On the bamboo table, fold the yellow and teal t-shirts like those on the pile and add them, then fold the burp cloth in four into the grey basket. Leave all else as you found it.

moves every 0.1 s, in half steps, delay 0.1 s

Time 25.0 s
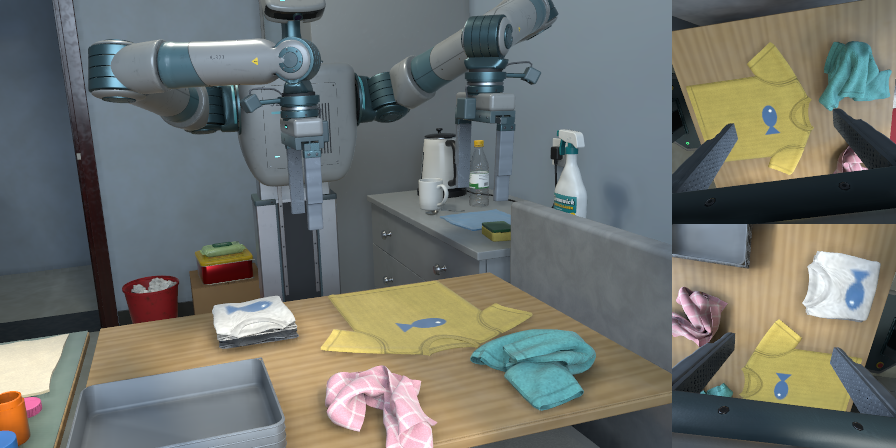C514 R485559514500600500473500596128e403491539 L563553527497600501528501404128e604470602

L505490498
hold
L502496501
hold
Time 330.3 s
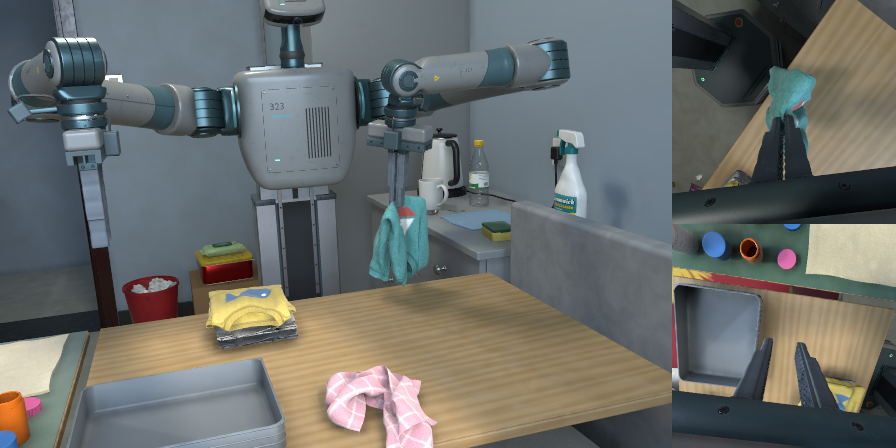C514 R408557482500600500473500596030e361499552 L529568581494599515585513449004e613498601

L492500542506546506500
L491500543506544508500
L490500547507544511500
L490500552510542514500e502516501
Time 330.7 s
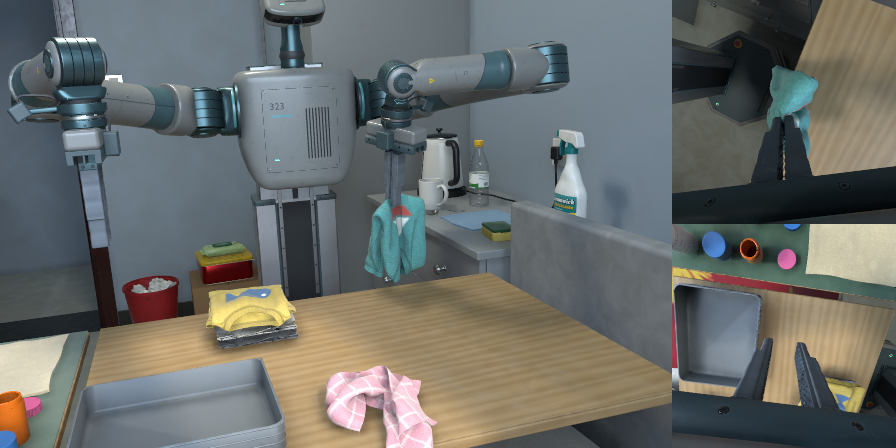C514 R408557482500600500473500596030e361499552 L528568587494598519569518430004e612500600

L491502556512542515500e504518501
L489504560512542515500
L488506559511542517500
L488508557511542517500
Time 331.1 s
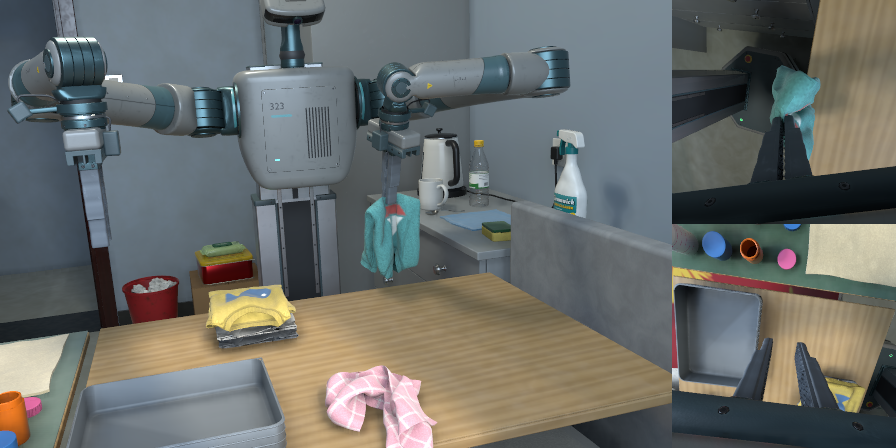C514 R408556482500600500473500596030e361499552 L526569596492596526550527417004e613502600

L490510547513540517500
L492518540514538515500
L494536528513526511500
L497558520510516508500
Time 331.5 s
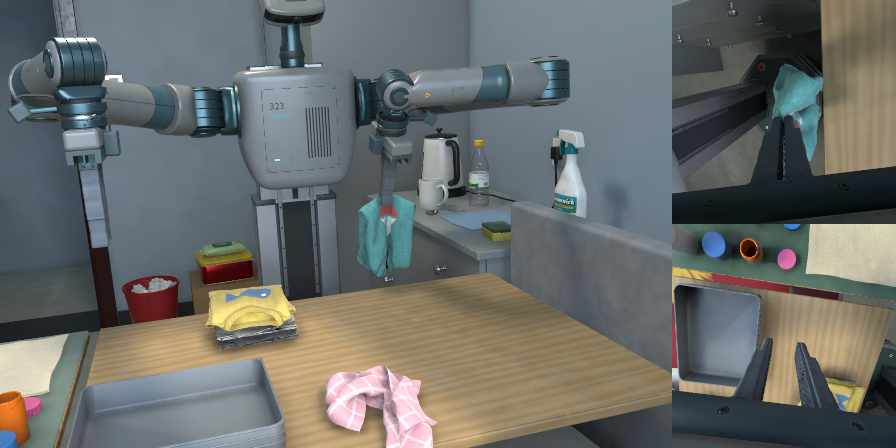C514 R408556482500600500473500596030e361499552 L524570602491594534530535411004e613507600

L498574512507506505500
L499578508506502502500
L501570504504500501500
L501556504e498536499
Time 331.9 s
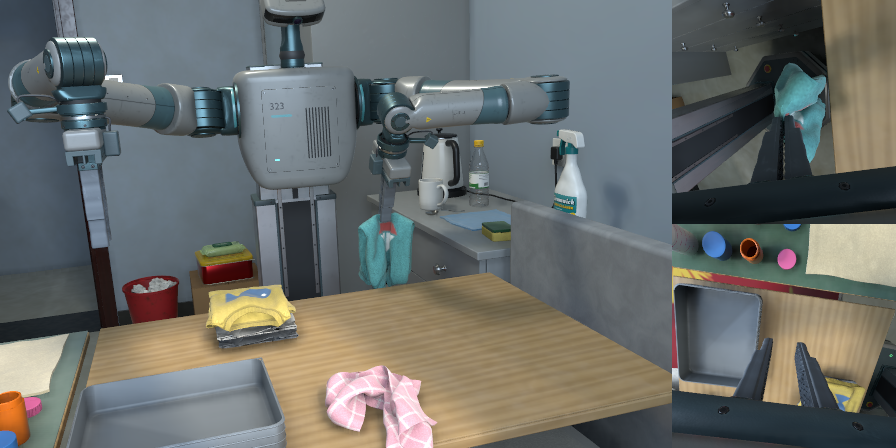C514 R408557482500600500473500596030e361499552 L524581605490591539523541412004e613516599

Re508500496 L501536503e501520504
hold
hold
hold
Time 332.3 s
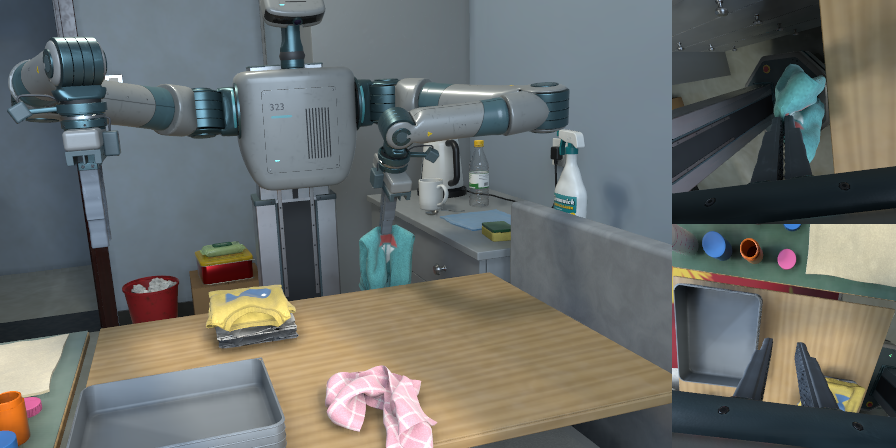C514 R408556482500600500473500596030e361499552 L524588605490591540523541412004e613521599

hold
hold
hold
hold
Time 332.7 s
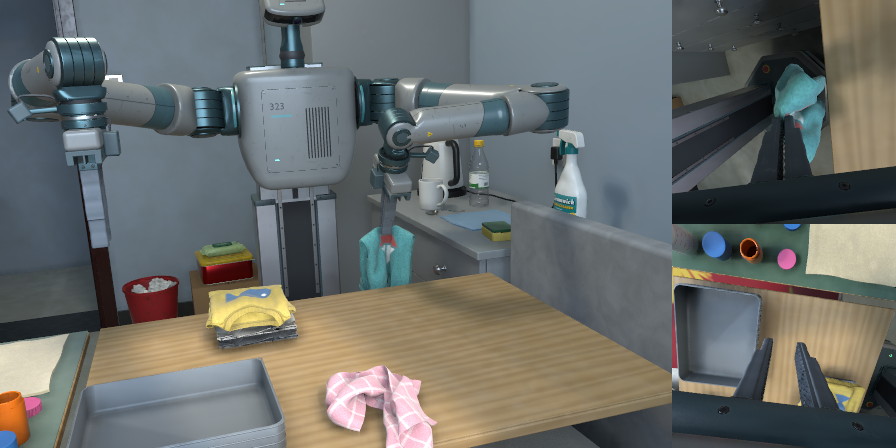C514 R408557482500600500473500596030e361498552 L524588605489591540523541412004e613521599

hold
hold
hold
hold
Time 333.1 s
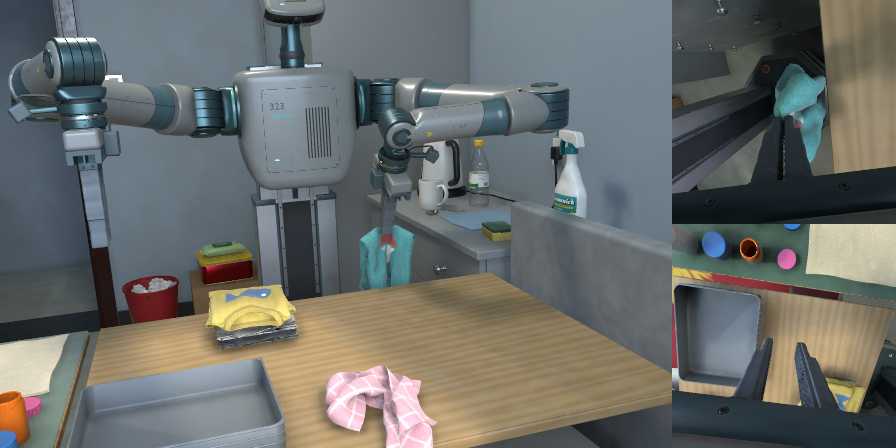C514 R408557482500600500473500596030e361498552 L524588605489591540523541412004e613521599

hold
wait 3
L503500491502502501500
L507502475504502501500
L510508455506502502500
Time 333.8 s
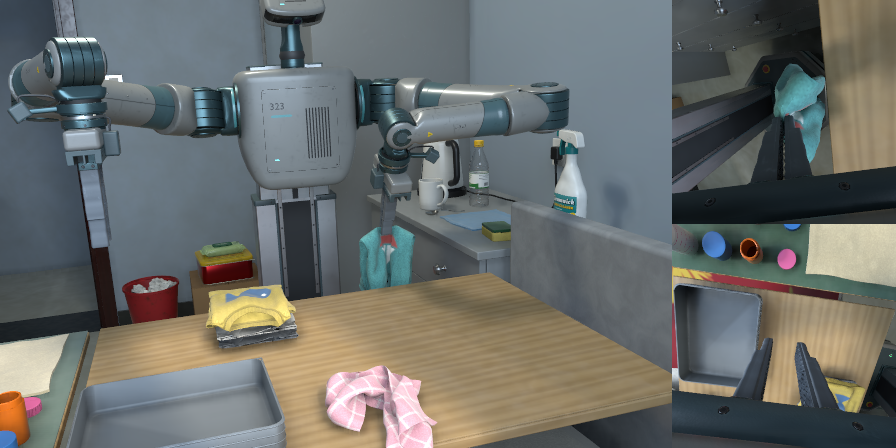C514 R408556482500600500473500596030e361498552 L524588604490591540523542412004e613521599

L513512439506500502500
L516518429506500502500
L518522426506500502500
L518528426508500503500
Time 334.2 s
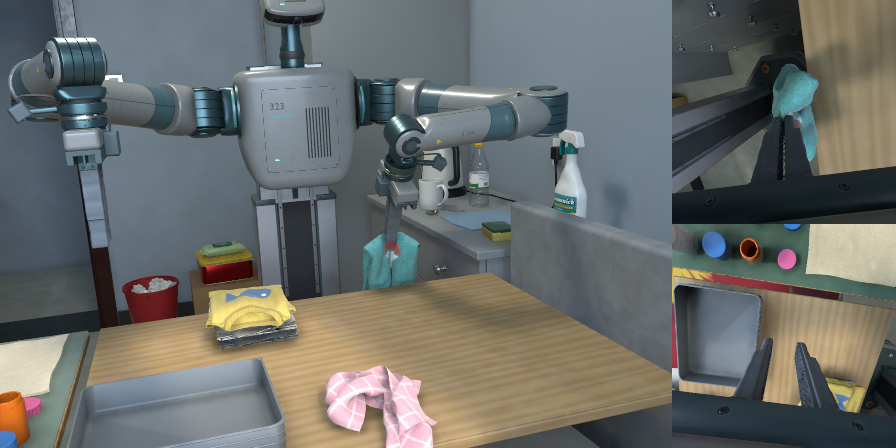C514 R408557482500600500473500596030e361498552 L526590594488589544522545414004e612523598

L518532426
L519536428506500502500
L519538428504500501500e473518475
L518540430e473516475
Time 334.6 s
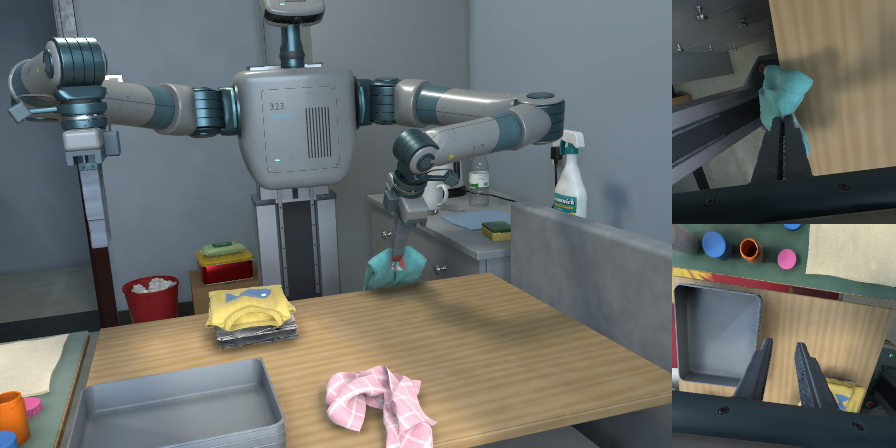C514 R408557482500600500473500596030e361498552 L529596582487587548522549416004e609526596

L519540428
L518542430
L520542431
L521542429
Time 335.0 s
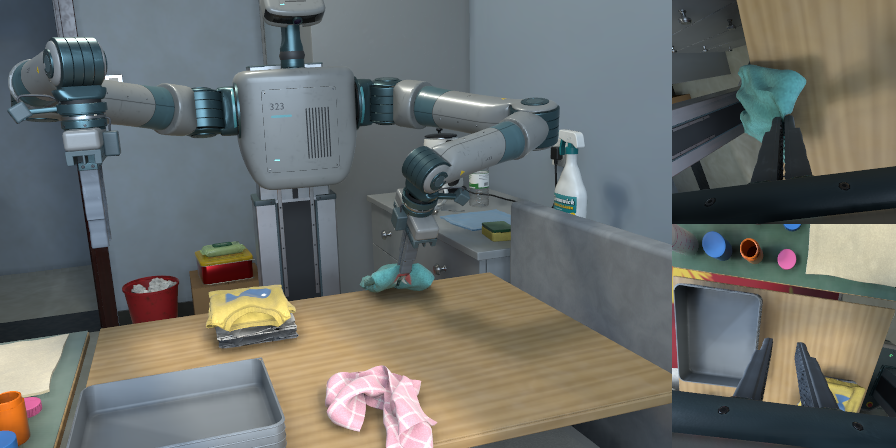C514 R408557482500600500473500596030e361498552 L532602571487586549522551417004e605529592

L519542428
L520540426496500499500
L519538428494502498500
L518532436492502497500e466510475
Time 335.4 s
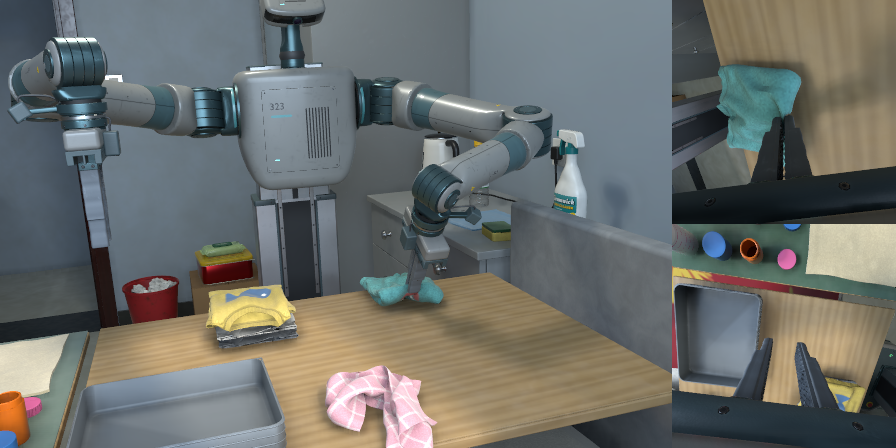C514 R408557482500600500473500596030e361498552 L535609559487586548522550416004e601533589

L515526450e473502480
L511516470494500498500e483502488
hold
hold
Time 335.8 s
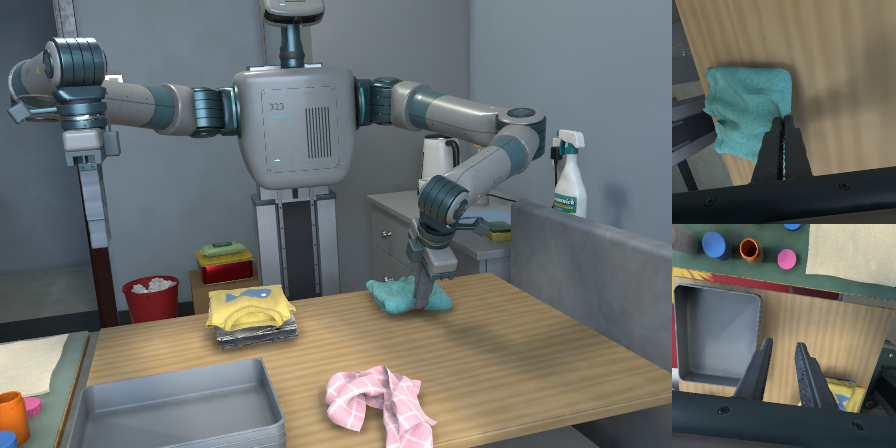C514 R408557482500600500473500596030e361498552 L537613551488588546522548415004e596534585

hold
hold
L501504498494500500500
L502508494488500498516
L504506489480500495500
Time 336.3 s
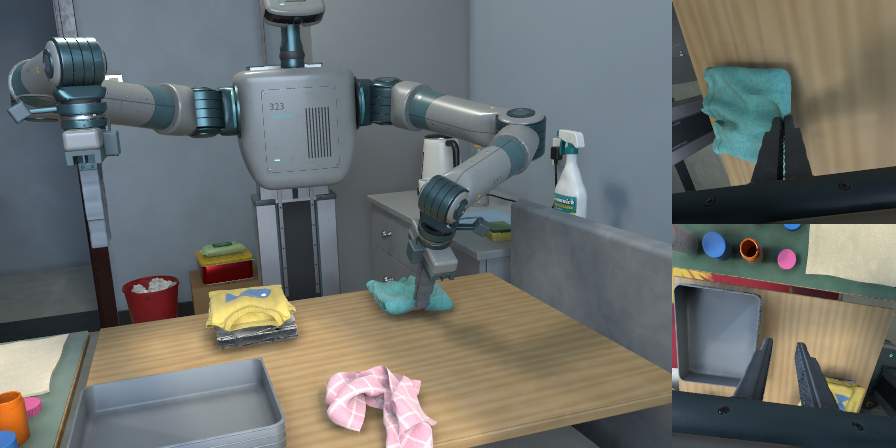C514 R408557482500600500473500596030e361498552 L537613551488588545522547414004e596534586

L505494487477498494521
L505478485475498493500
L505464487477500494504
L505456491474500495500
